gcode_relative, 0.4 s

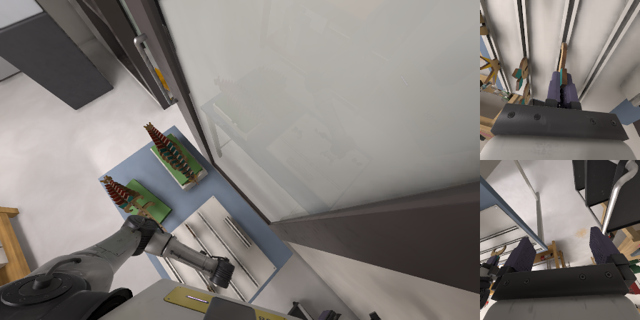R -23 -370 244, -30 7 -95, -62 -77 14, 94. L 27 58 89, -16 11 -98, 82 -54 -20, 6. Camera 215 13 981, 36 9 -93, 24 -97 0

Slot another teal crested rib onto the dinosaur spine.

T2 G91 G1 X9.6 Y12.2 Z61.1 A0.1 B-0.7 C3.1 S0.0
